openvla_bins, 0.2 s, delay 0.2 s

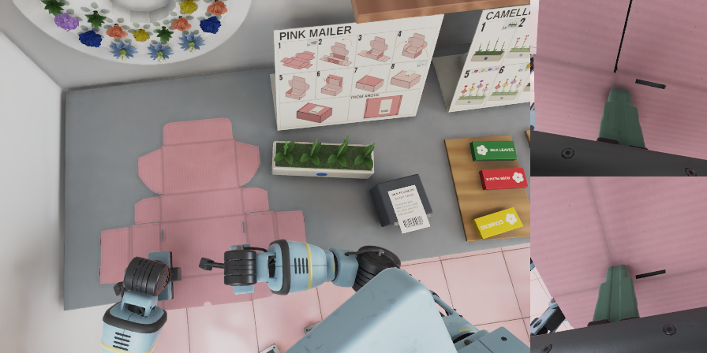R -56 247 969, -2 26 96, -11 -96 26, 0. L -249 262 964, -1 26 97, -10 -96 25, 0. Base. Camera 1015, 0 -27 -96

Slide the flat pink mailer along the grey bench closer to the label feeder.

129 129 128 128 128 128 1 129 129 128 128 128 128 1 128 128 128
